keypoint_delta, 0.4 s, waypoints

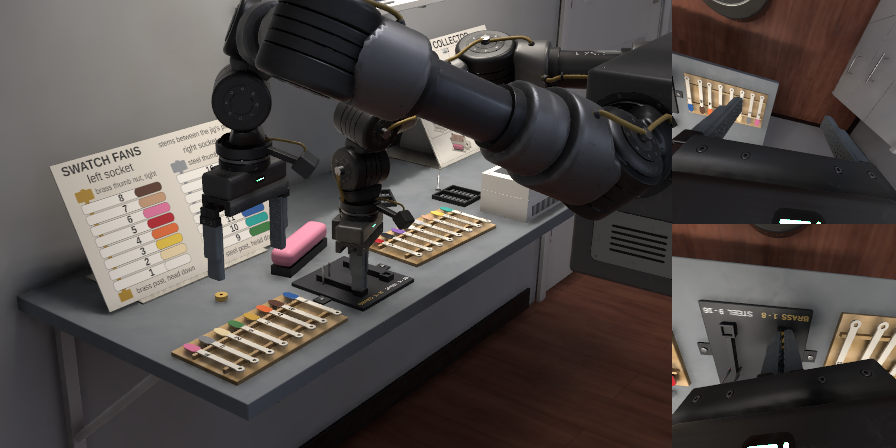R 40 711 1503, 0 100 0, -35 0 -94, 4. L -113 504 1149, 0 100 0, -59 0 -81, 110. Base. Camera 743, 0 37 93, 100 0 0

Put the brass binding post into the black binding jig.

R501500500505499515493500484 L501500500 B500500500
